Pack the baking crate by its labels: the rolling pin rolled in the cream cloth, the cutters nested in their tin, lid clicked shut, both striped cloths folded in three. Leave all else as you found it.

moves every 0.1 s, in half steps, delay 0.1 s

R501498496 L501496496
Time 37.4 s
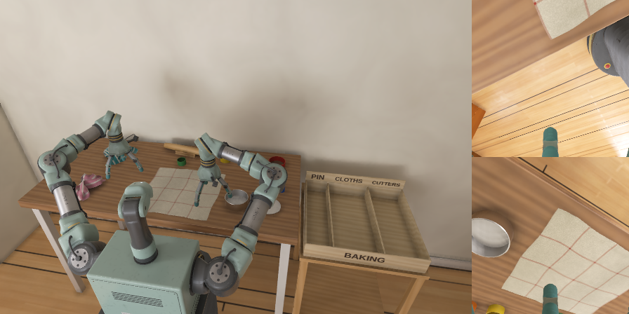C533 R468703492500600500402500518142t500418647i571541647m429541647e528660458 L366696532500600500598500482142t500582647i571459647m429459647e332650471

B500502497
B501506491
L500498498 B501512481
B502518471
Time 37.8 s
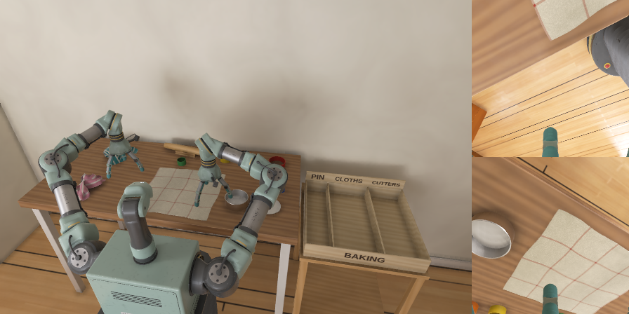C533 R468702491500600500402500519142t500418647i571541647m429541647e527660458 L368695533500600500598500480142t500582647i571459647m429459647e331650472

R498498500 L498500500 B503524461
B505529452
B506535443
B507539436
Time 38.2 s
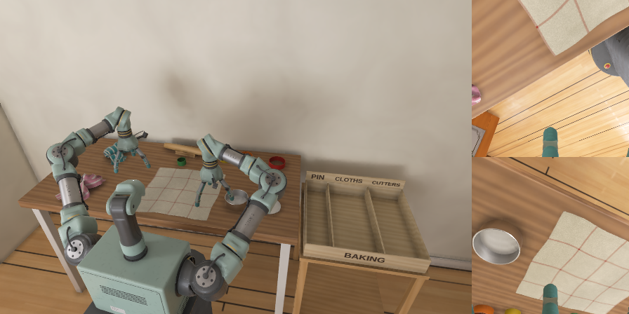C533 R471702490500600500405500530142t500418647i571541647m429541647e526660450 L375695542500600500595500469142t500582647i571459647m429459647e332650485

B507544429
B508547423
B509550418
B510552415
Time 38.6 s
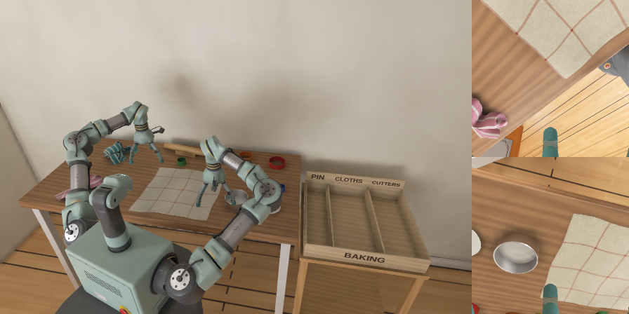C533 R474703486500600500413500549142t500418647i571541647m429541647e521660437 L391695556500600500587500451142t500582647i571459647m429459647e337650507

B510553412
B510554411
R500498498 B511554411
B510554412
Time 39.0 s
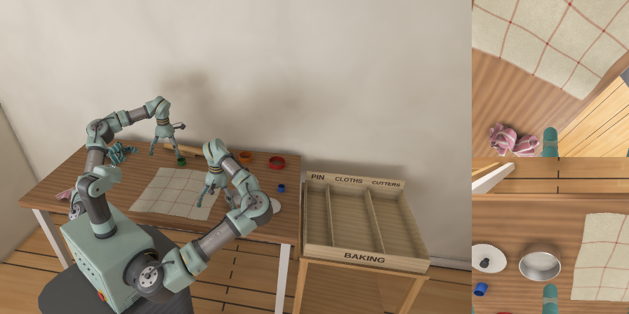C533 R477703481500600500427500568142t500418647i571541647m429541647e511660422 L413696569500600500573500432142t500582647i571459647m429459647e350650534

B510552414
B509550418
B509548422
B508544428
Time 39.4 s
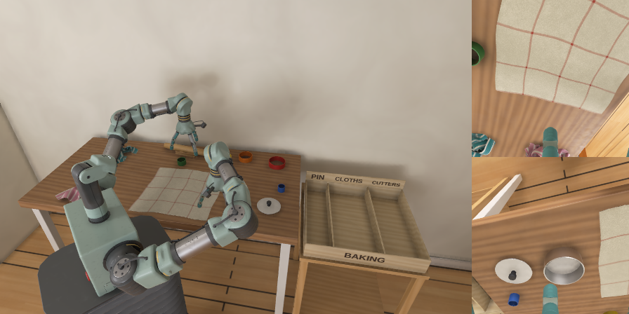C533 R479703475500600500445500583142t500418647i571541647m429541647e498660410 L437696576500600500555500416142t500582647i571459647m429459647e367650557

B507540434
B505535442
B504530450
B504525460
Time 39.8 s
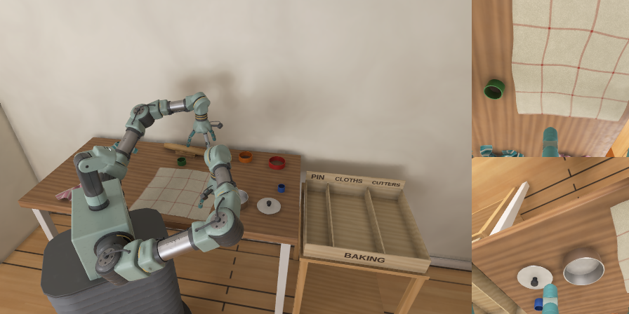C533 R479703471500600500460500592142t500418647i571541647m429541647e485660403 L456696578500600500539500408142t500582647i571459647m429459647e385650572

B503519470
B502513479
B500506489
hold
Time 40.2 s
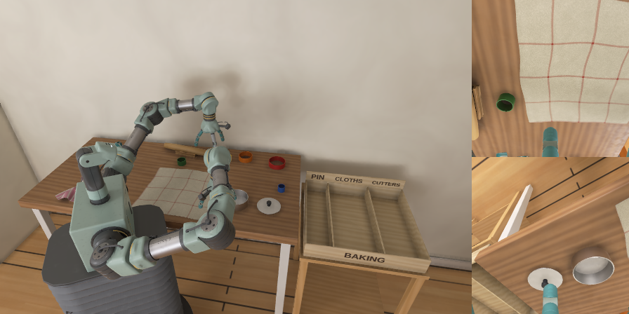C533 R479703469500600500468500595142t500418647i571541647m429541647e479660400 L465696577500600500532500405142t500582647i571459647m429459647e394650578

hold
hold
hold
hold
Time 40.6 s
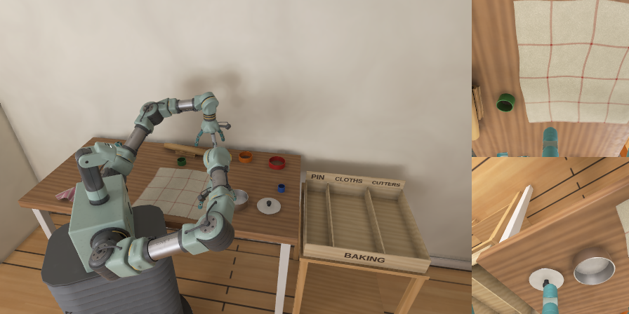C533 R479702468500600500468500595142t500418647i571541647m429541647e479660400 L464695576500600500532500405142t500582647i571459647m429459647e395650578

hold
hold
hold
L492500506500490500500t500494500i495503500m505503500
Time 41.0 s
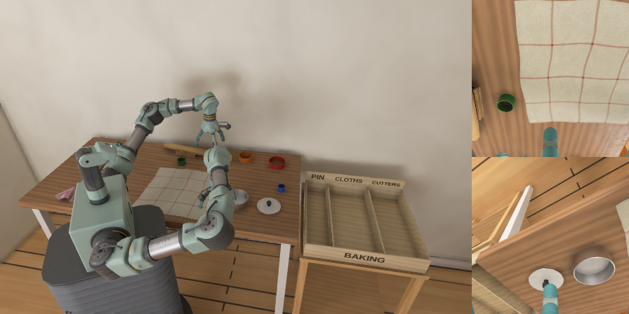C533 R479703469500600500468500595142t500418647i571541647m429541647e479660400 L465696577500600500532500405142t500582647i571459647m429459647e395650578

L486504517500480500500t500488500i489506500m511506500
L476510531500468498500t500489500i490506500m510506500
L470512538502462499500t500491500i491505500m509505500
L467512544502456499500t500494500i491505500m509505500
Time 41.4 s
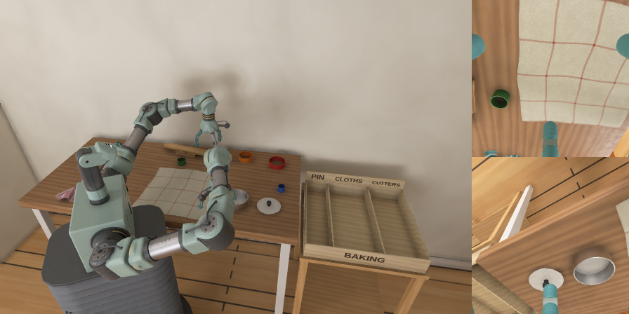C533 R479703469500600500468500595142t500418647i571541647m429541647e479660400 L463697579500600500540500409126t500571647i561465647m439465647e393651579

L465512543502454500500t500495500i496502500m504502500
L467512544500454498500t500495500i497502500m503502500
L467514544500454498500t500502500i496502500m504502500
L467514544500454498500t500494501i485509500m515509500
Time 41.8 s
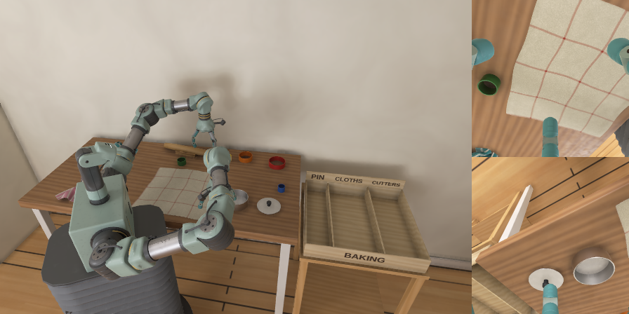C533 R479703469500600500468500595142t500418647i571541647m429541647e479660400 L457699588501600501565500424109t500563647i554469647m446469647e388654583

L467514546502454500500t500497500i499501500m501501500
L467514544502456500500t500496500i498501500m502501500
L467514544502456499500t500500499i506497499m494497499
L467512544502454499500
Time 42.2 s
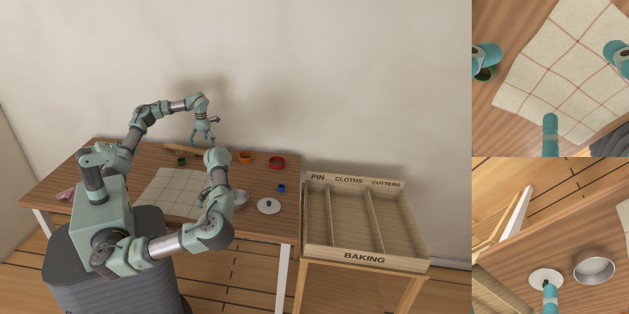C533 R479703469500600500468500595142t500418647i571541647m429541647e479660400 L451702596501600501583500444098t500560647i548472647m452472647e382657586

L465512543500454498500
L467512546500454498500
L467514544500454498500
L467514544502454499500
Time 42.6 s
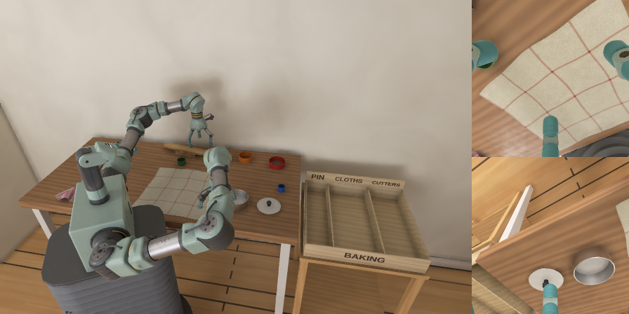C533 R479703469500600500468500595142t500418647i571541647m429541647e479660400 L446705604502600502595499469103t500560647i552471646m448471646e377660589

L467514544502454500500
L467516544502454500500
L467516544500454498500
L465520543500456498500
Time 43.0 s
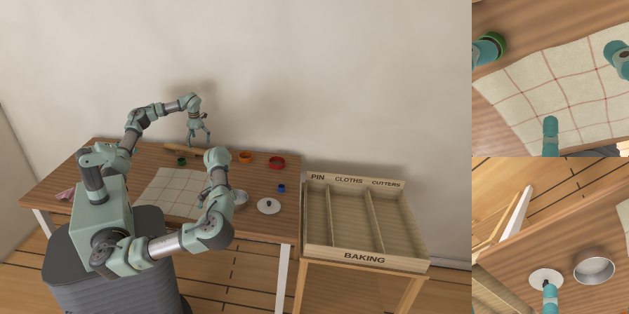C533 R479703469500600500468500595142t500418647i571541647m429541647e479660400 L441708612501600503600499496104t500560647i552470646m448470646e373663591

L465520545500456498500
L467522544500456498500
L467522544500454498500
L467522544503454497500
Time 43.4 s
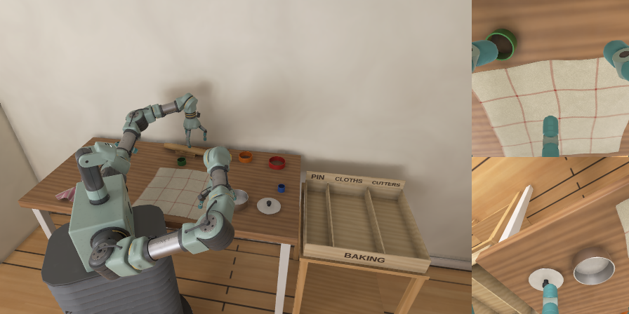C533 R479703469500600500468500595142t500418647i571541647m429541647e479660400 L436712619502600503598498519104t500560647i552470646m448470646e369667593

L465522543500454498500
L468522542500454498500
L467524544500454498500
L467524544501454496500
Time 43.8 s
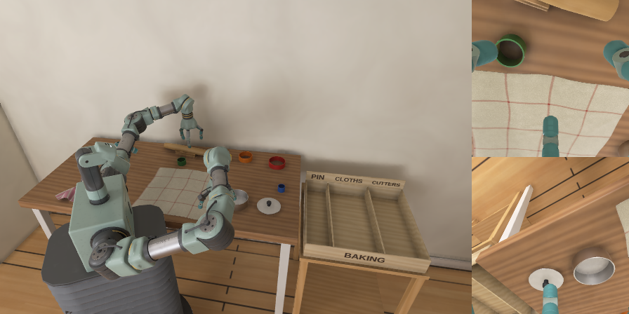C533 R479703469500600500468500595142t500418647i571541647m429541647e479660400 L430716627502600504589496545104t500560647i552470646m448470646e366671594

L467522544503454497500
L465522543501454496500
L468522542500454498500
L465524543500456498500
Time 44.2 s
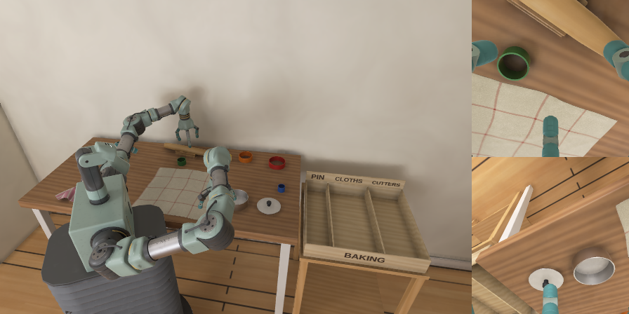C533 R479703469500600500468500595142t500418647i571541647m429541647e479660400 L424721636503600505572495570104t500560647i552470646m448470646e364674595

L467522544500456498500
L467522544500456498500
L468520542500456498500
L474518533502462499500
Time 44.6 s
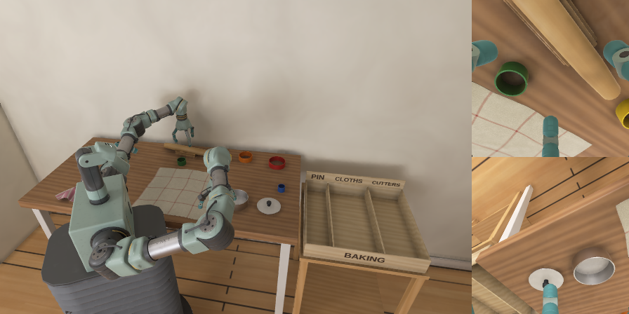C533 R479703469500600500468500595142t500418647i571541647m429541647e479660400 L419726644502600505551494586104t500560647i552470646m448470646e363677596

L480512524502472499500
hold
L493498503
L497496497
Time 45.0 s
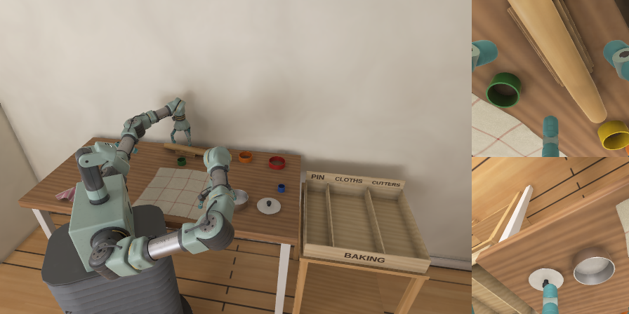C533 R479703469500600500468500595142t500418647i571541647m429541647e479660400 L416729648502600506537493593104t500560647i552470646m448470646e363679596

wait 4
L497494495
L497492493
hold
hold
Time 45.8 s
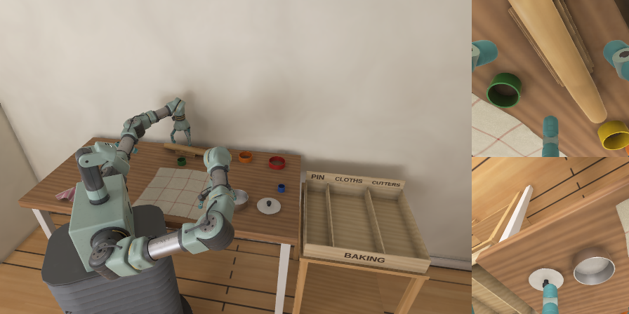C533 R479703469500600500468500595142t500418647i571541647m429541647e479660400 L415728648502600507537493593104t500560647i552470646m448470646e362679596

hold
L499506498
L499518498
L498532500
L500542500
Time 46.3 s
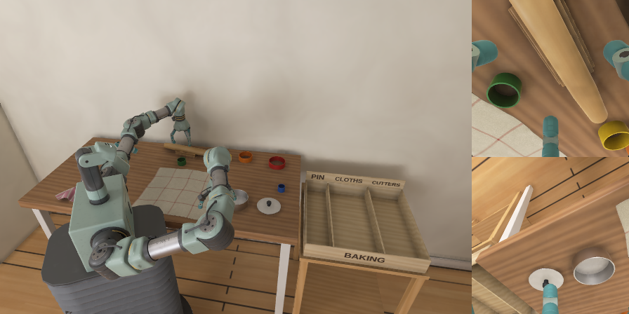C533 R479703469500600500468500595142t500418647i571541647m429541647e479660400 L415729648502600507537493593104t500560647i552470646m448470646e362679596

L500546502500498498500
L500548502
L500546502
L500546502
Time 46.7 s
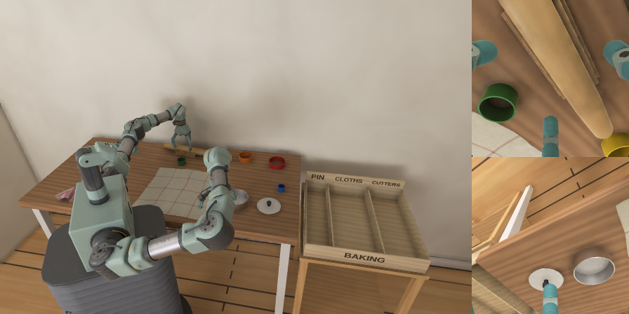C533 R479703469500600500468500595142t500418647i571541647m429541647e479660400 L416737649503600507536493593104t500560647i552470646m448470646e362683597

L500538500
L500526500500500500500
L499512498
hold
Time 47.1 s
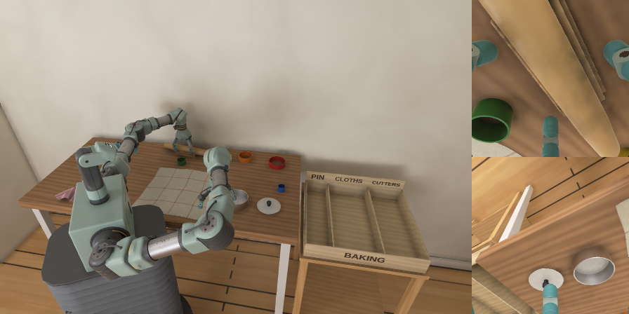C533 R479703469500600500468500595142t500418647i571541647m429541647e479660400 L416745649503600506536493593104t500560647i552470646m448470646e362686597

hold
hold
Lt500493500i495502500m505502500
Lt500492500i495503500m505503500
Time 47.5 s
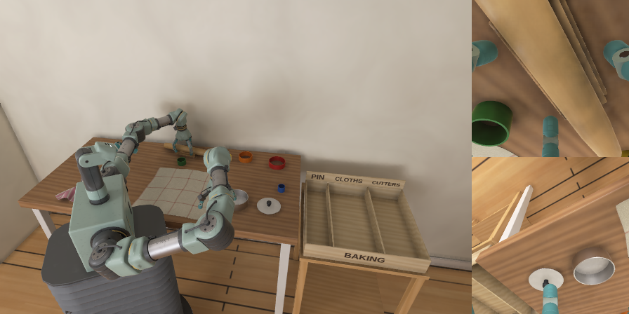C533 R479703469500600500468500595142t500418647i571541647m429541647e479660400 L416746649503600506536493593103t500560647i552471646m448471646e362686597

Lt500494500i495503500m505503500
Lt500499500i495503500m505503500
Li495503500m505503500
Lt500499500i495503500m505503500
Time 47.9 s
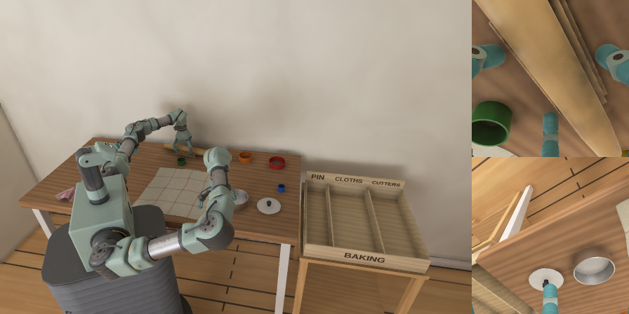C533 R479703469500600500468500595142t500418647i571541647m429541647e479660400 L416746649503600506536493593089t500553647i545474646m455474646e362686597

Lt500497500i495503500m505503500
Lt500496500i495502500m505502500
Lt500495500i496502500m504502500
Lt500495500i496502500m504502500
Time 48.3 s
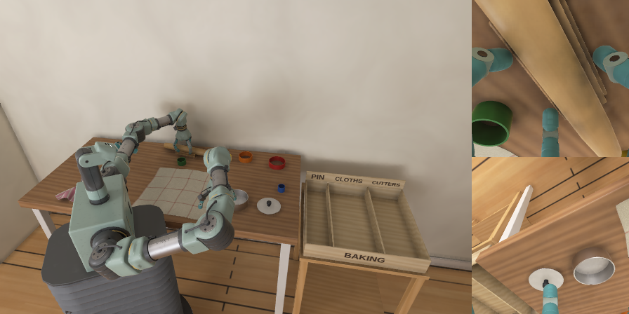C533 R479703469500600500468500595142t500418647i571541647m429541647e479660400 L416746649503600506536493593079t500551647i540477646m460477646e362686597

Lt500495500i496503500m504502500
Lt500495500i496503500m504502500
Lt500495500i496502500m504502500
Lt500495500i496502500m504502500
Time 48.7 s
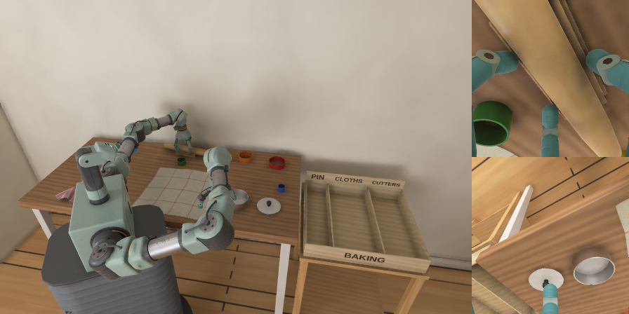C533 R479703469500600500468500595142t500418647i571541647m429541647e479660400 L416746649503600506536493593068t500544647i536480646m464479646e362686597

Lt500495500i496502500m504503500
Lt500495500i496502500m504503500
Lt500495500i496502500m504502500
Lt500495500i496502500m504502500
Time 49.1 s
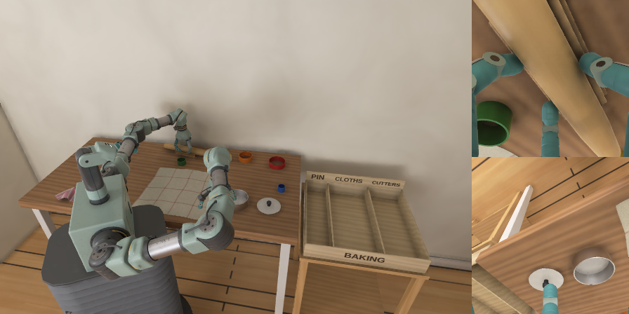C533 R479703469500600500468500595142t500418647i571541647m429541647e479660400 L416746649503600506536493593056t500538647i530482646m469482646e362686597

Lt500500499i496503500m504503500
Lt500501499m504503500
Li496503500m504503500
Li496503500m504503500
